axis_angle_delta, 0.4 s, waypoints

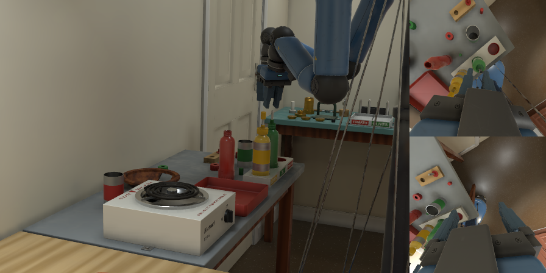R 510 -226 227, 0 0 -100, 0 -100 0, 94. L 348 28 245, 22 -16 -96, -58 -81 0, 24. Base. Camera -582 1660 521, 58 -79 -21, -80 -60 2

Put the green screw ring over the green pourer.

right position: 0.0 0.0 0.0
left position: 7.2 5.7 1.1; rotation: -0.18 -0.33 0.93 7.5; gripper: 4.1
base: 0.0 0.0 0.0
